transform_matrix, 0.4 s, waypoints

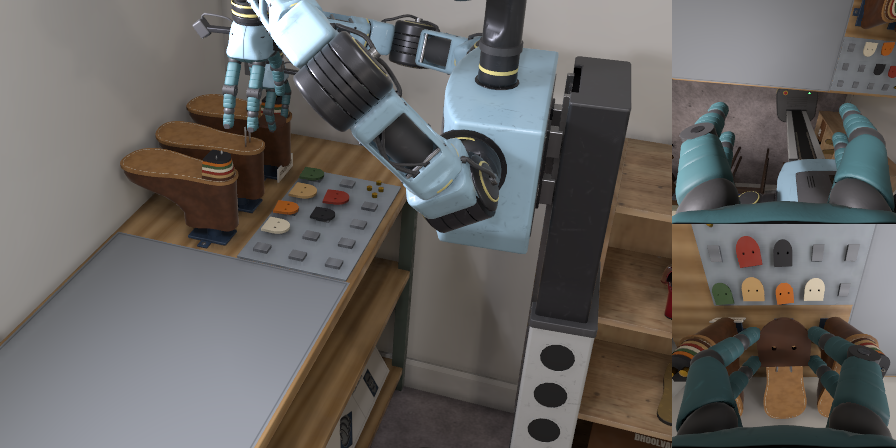R 540 -325 226, 0 0 -100, 7 100 0, 48, tips 19 -32 131, 19 32 131, -19 36 131, -19 -35 131. L 404 139 484, 0 0 -100, 0 -100 0, 112, tips 19 66 131, 19 -66 131, -19 -66 131, -19 66 131. Base. Camera -43 1357 1088, 21 -82 -54, -97 -26 2
right matrix: -0.997 0.072 0.002 0.540 0.072 0.997 0.000 -0.325 -0.002 0.000 -1.000 0.226; gripper: 0.048; thumb: 0.019 -0.032 0.131; index: 0.019 0.032 0.131; middle: -0.019 0.036 0.131; ring: -0.019 -0.035 0.131
left matrix: 1.000 0.000 -0.002 0.404 0.000 -1.000 0.001 0.139 -0.002 -0.001 -1.000 0.484; gripper: 0.112; thumb: 0.019 0.066 0.131; index: 0.019 -0.066 0.131; middle: -0.019 -0.066 0.131; ring: -0.019 0.066 0.131
base: 0.000 0.000 0.000

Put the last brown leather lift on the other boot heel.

right matrix: -0.996 0.094 0.003 0.592 0.094 0.996 -0.002 -0.329 -0.004 -0.001 -1.000 0.222; gripper: 0.033; thumb: 0.019 -0.024 0.130; index: 0.019 0.019 0.129; middle: -0.019 0.021 0.129; ring: -0.019 -0.021 0.129
left matrix: 1.000 0.001 -0.001 0.404 0.001 -1.000 0.001 0.139 -0.001 -0.001 -1.000 0.484
